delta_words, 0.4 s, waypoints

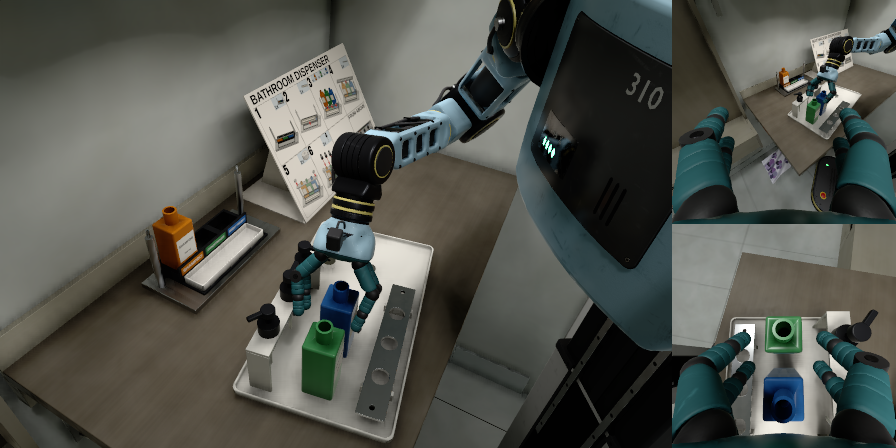R 20 504 428, -16 83 -54, -96 0 29, 68, tips 19 -42 131, 19 42 131, -19 42 131, -19 -42 131. L 45 269 51, -43 37 82, 90 8 44, 112, tips 19 66 131, 19 -66 131, -19 -66 131, -19 66 131. Base. Camera 1506, 3 63 78, 100 -5 0

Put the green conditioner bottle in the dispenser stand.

R left 8 down 41 near 25 cw 1t500500500i500500500m500500500r500500500 L right 0 tipaway 0 B500500500
